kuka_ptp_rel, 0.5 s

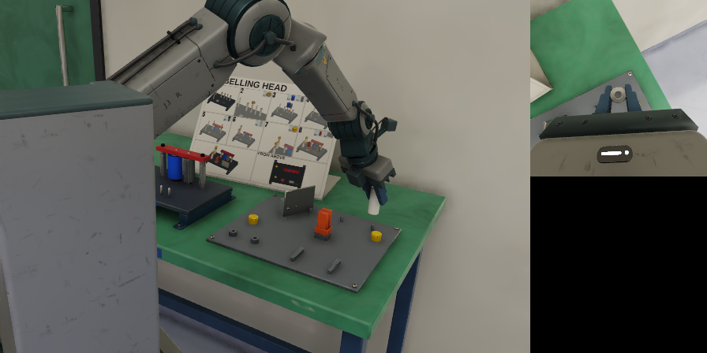R joints 106 47 22 84 -38 22 -152, 41 -712 83, 0 -54 -84, -100 1 0, 23. Torso joints 531. Base. Camera -563 118 497, 72 -60 -36, -62 -78 5

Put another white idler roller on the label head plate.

PTP_REL {A1 -1.06, A2 -10.78, A3 4.95, A4 12.34, A5 0.53, A6 -1.07, A7 -0.69}
GRIP(0.0)
